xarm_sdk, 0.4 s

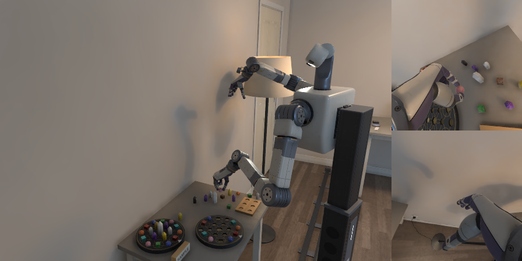R 605 -54 572, 0 0 -100, 100 0 0, 96, tips 15 -12 123, 21 106 124, 4 106 125, -13 107 122, -28 104 102. L 418 284 124, 0 0 -100, -78 -62 1, 9, tips 15 -31 124, 16 -63 125, 7 -45 63, -10 -42 56, -22 -42 51. Camera -529 1269 886, 72 -62 -30, -66 -75 -2
right.set_servo_cartesian([605.3, -54.2, 572.1, -180.0, -0.1, 90.0])
right.set_gripper_position(850)
right.move_thumb(15.0, -12.0, 123.1)
right.move_index(21.1, 105.6, 124.2)
right.move_middle(4.0, 106.3, 125.3)
right.move_ring(-12.5, 106.7, 121.6)
right.move_little(-28.1, 104.4, 102.2)
left.set_servo_cartesian([417.5, 283.5, 124.0, 179.7, -0.1, -51.3])
left.set_gripper_position(77)
left.move_thumb(15.3, -30.5, 124.1)
left.move_index(15.6, -63.1, 125.2)
left.move_middle(6.9, -45.2, 63.0)
left.move_ring(-10.5, -42.4, 56.4)
left.move_little(-21.9, -41.6, 51.2)

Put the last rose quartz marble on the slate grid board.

right.set_servo_cartesian([605.4, -53.9, 572.1, -180.0, 0.0, 89.9])
left.set_servo_cartesian([337.3, 330.9, 81.3, 179.6, 0.0, -44.3])
left.set_gripper_position(0)
left.move_thumb(16.3, -35.8, 122.6)
left.move_index(16.3, -57.6, 123.7)
left.move_middle(6.9, -45.3, 62.9)
left.move_ring(-10.7, -42.4, 56.4)
left.move_little(-21.2, -40.9, 51.8)
